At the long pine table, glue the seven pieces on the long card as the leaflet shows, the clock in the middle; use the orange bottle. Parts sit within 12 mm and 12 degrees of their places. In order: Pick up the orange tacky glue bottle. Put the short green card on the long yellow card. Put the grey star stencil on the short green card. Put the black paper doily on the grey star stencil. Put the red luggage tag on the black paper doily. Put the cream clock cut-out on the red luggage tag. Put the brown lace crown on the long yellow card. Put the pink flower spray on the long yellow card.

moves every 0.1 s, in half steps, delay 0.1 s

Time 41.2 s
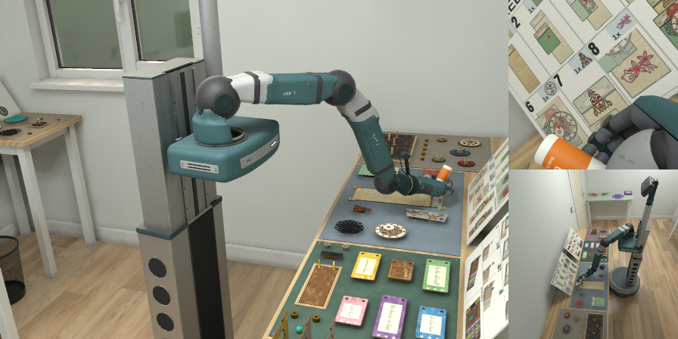C522 R640686664552517584579529446024t515527624i521567625m504566625e551594621

hold
hold
R500476497
R498454491500502500500
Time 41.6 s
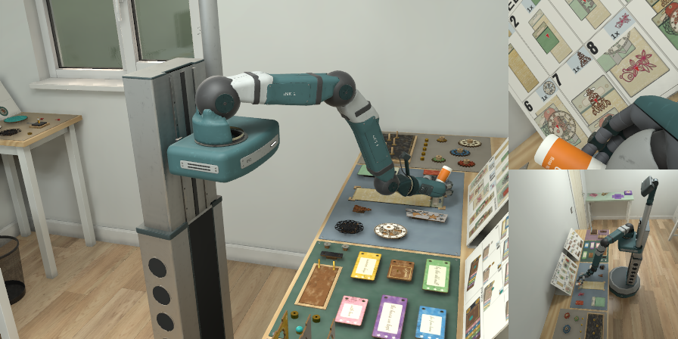C522 R640685664552517584579529446024t515527624i521566625m504566625e551592621

R491452464500504500500
R482466434502508499500
R478482417502512499500t502515496m500494498
R476494411502514499500
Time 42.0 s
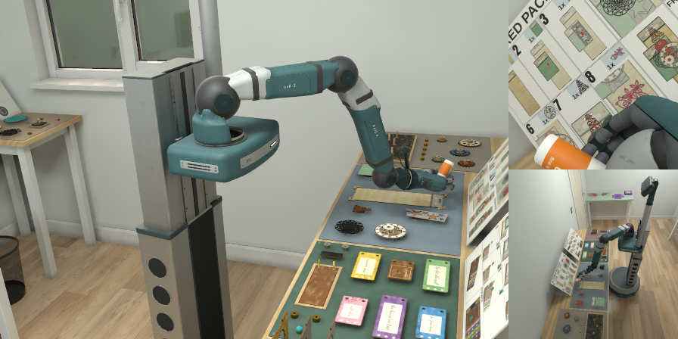C522 R637677652557516581575529441024t515527624i521566625m504566625e553582616

R477500415502512499500
R480504426500512497500
R484516443500508497500
R490528462502506499500
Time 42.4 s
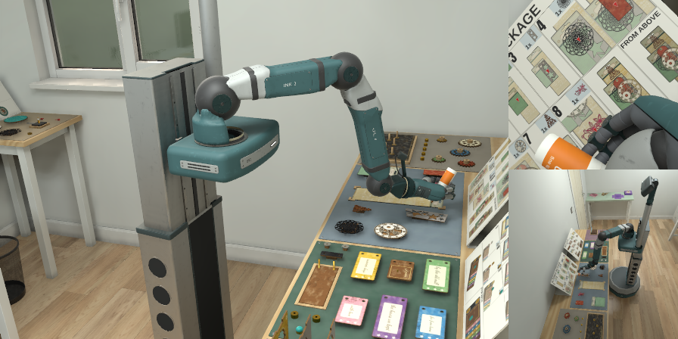C522 R633678636563515576571529436024t515527624i521567625m504565625e554581609

R495530478
R498524491500502500500
R499514496
hold
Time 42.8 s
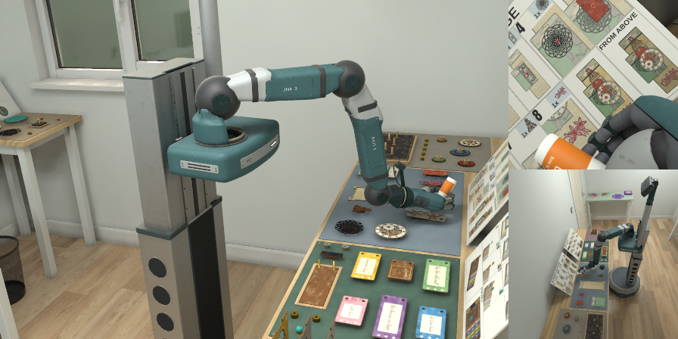C522 R633684633564515575570529434024t515527624i521567625m504565625e555585608

hold
hold
R487478497
R472458494
R442462486
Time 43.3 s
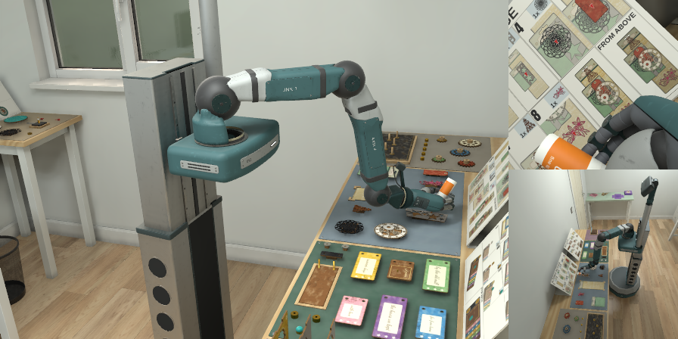C522 R631681633564515575570529434024t515527624i521567625m504565625e555581608

R411482480
R394494475
R392498475500500497500
R389500475
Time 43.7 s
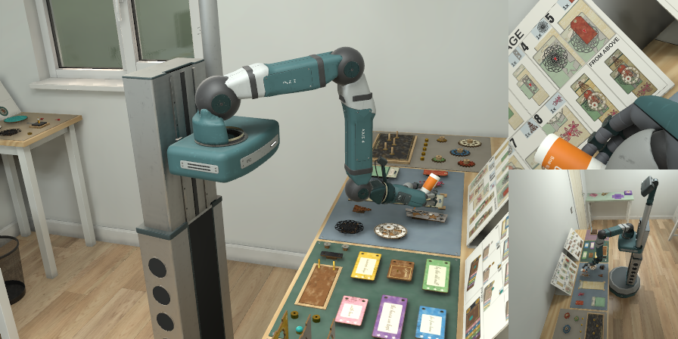C522 R613677628565515575569529434024t515527624i521567625m504565625e554575607

R387502476
R387500476499500498500
R390500476
R397500478
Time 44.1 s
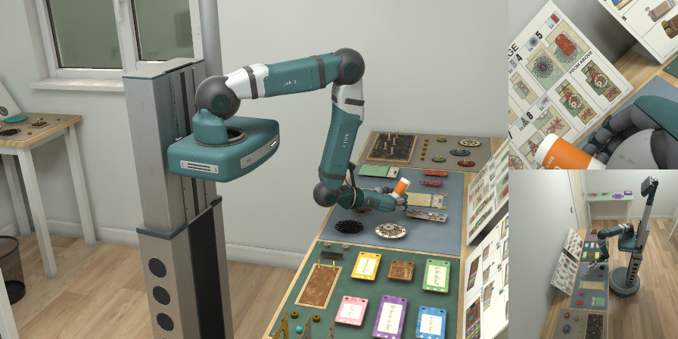C522 R590677622565516574569527433024t515527624i521567625m504565625e555579607

R407504481
R425514484502500499500
R447526489
R469532494
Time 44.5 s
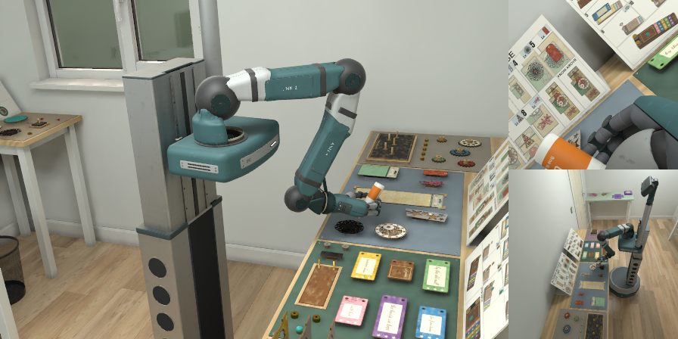C522 R572679618566515574569527433024t515527624i521567625m504565625e555588607

R487528497
R497516500
R498506501
hold
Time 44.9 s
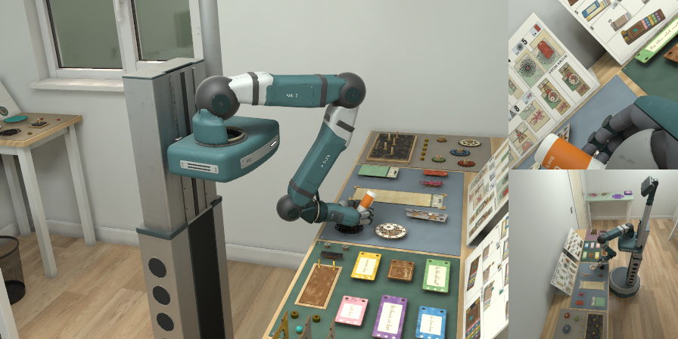C522 R569684618566515574569527433024t515527624i521567625m504565625e555593607

R500500500
R502496499
R505478506500498500500
R512460518500496500500
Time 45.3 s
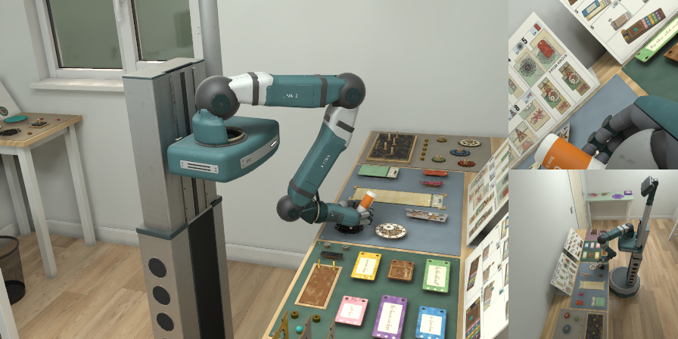C522 R569683618565515574569527433024t515527624i521567625m504565625e555591607

R528466547500490500500
R541482572500484500500
R539494592502480499500
R530498602502478499500
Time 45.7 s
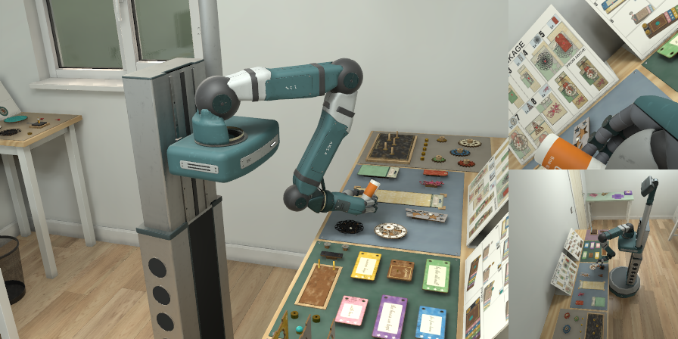C522 R576677629559515580575527440024t515527624i521567625m504565625e553582616

R524498605500478500500
R524498605500478500500
R528500604501480502500
R531500604501482502500
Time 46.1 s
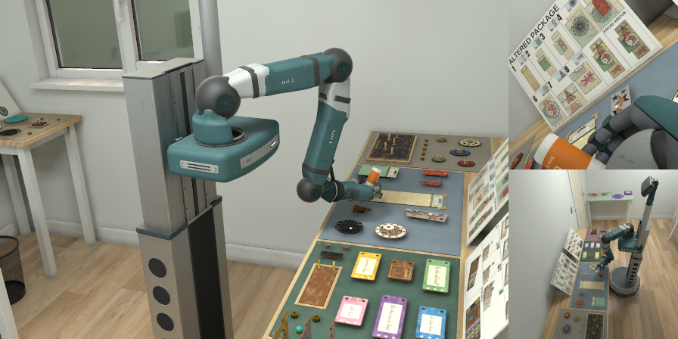C522 R581677651546514588584527453024t515527624i521567625m504565625e547578628

R532498603500484500500
R531500598500484500500
R531502591498488501500
R526508579498490501500
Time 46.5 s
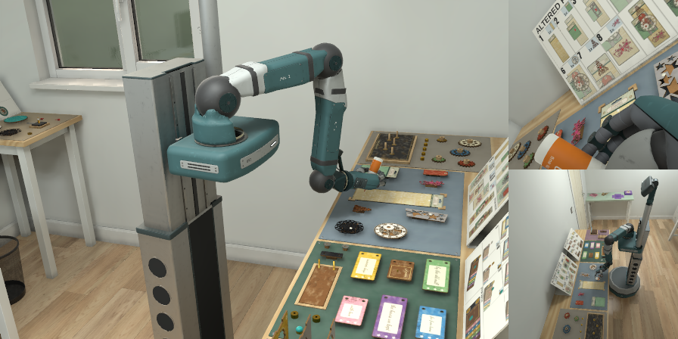C522 R587677673535513593588528463024t515527624i521567625m504565625e543577636

R517524556500492500500
R508540529
R503540510
R501530502
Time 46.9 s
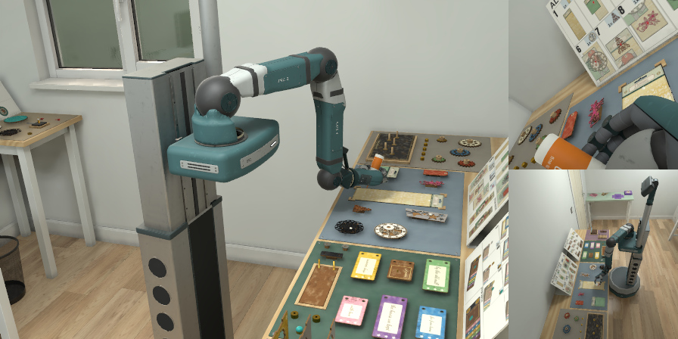C522 R590683683531513594590528467024t515527624i521567625m504565625e541584639

R500516497
hold
hold
R500500500
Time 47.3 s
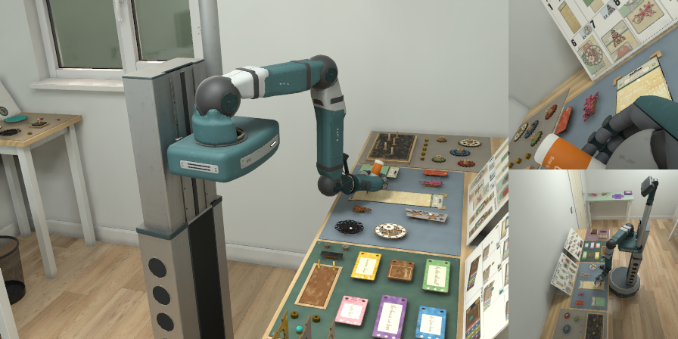C522 R591686683531513594590528467024t515527624i521567625m504565625e541586639

R500496500
R502478499
R509458498
R533456493500504500500
R564466489500508500500
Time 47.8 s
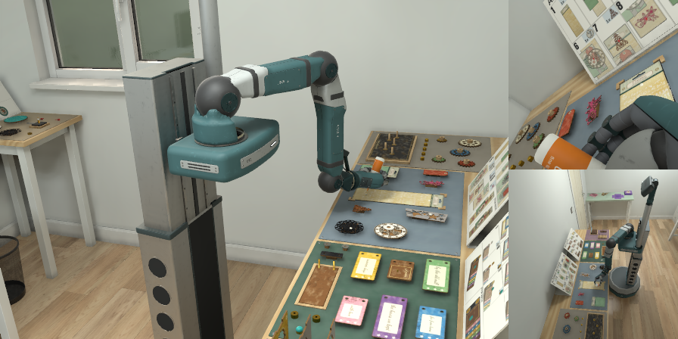C522 R592681683531513594590528466024t515527624i521566625m504565625e542580638

R584480486501510502500
R591492485501512502500
R585504484500510500500
R573514484500508500500
